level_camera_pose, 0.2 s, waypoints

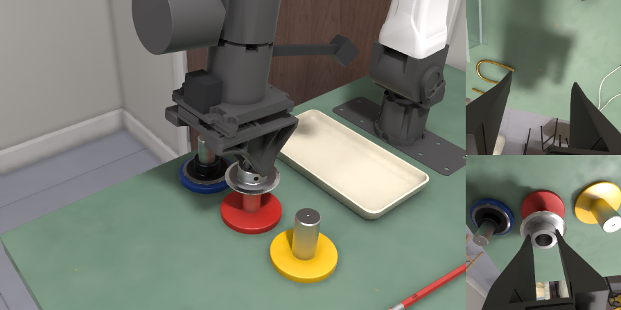R 28 337 445, -10 99 -8, 66 1 -75, 31. L 336 296 -65, -2 100 9, 64 8 -76, 75. Camera 412, 1 60 80, 100 -1 0
R507584361490599492566501425031 L584574234498600509564508424075

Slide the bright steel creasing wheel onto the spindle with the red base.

R507585361490599492566501425021
